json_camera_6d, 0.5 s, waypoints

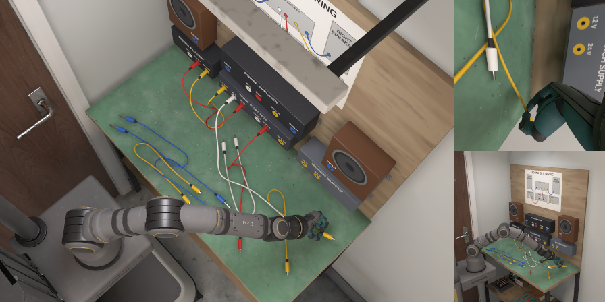R 279 236 1584, 58 62 54, 53 -78 33, 0, tips 14 29 91, 16 43 92, 6 37 53. Base. Camera 1593, 0 -39 -92
{"arm": {"position": [0.279, 0.236, 1.584], "rotation": [-0.623, -0.094, 0.777, 0.528, -0.783, 0.329], "gripper": 0.000, "thumb": [0.014, 0.029, 0.091], "index": [0.016, 0.043, 0.092], "middle": [0.006, 0.037, 0.053]}, "base": [0.000, 0.000, 0.000]}

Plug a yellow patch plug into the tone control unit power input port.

{"arm": {"position": [0.253, 0.183, 1.526], "rotation": [-0.704, 0.095, 0.703, 0.344, -0.821, 0.456], "gripper": 0.000, "thumb": [0.016, 0.041, 0.085], "index": [0.018, 0.032, 0.085], "middle": [0.006, 0.038, 0.053]}, "base": [0.000, 0.000, 0.000]}
